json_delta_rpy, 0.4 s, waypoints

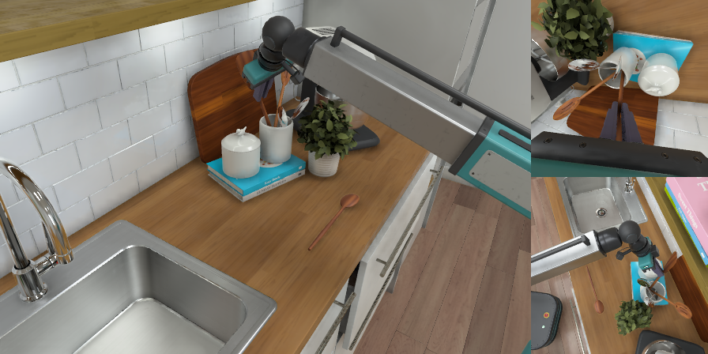R 946 298 265, 61 -19 -77, -9 95 -30, 10. Camera 7 829 692, 72 -43 -55, -49 -87 3

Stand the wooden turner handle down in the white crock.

{"arm": {"position": {"x": 2.0, "y": -1.3, "z": -10.4}, "rotation": {"roll": -1.1, "pitch": 0.5, "yaw": -0.4}, "grip": 0.01}}
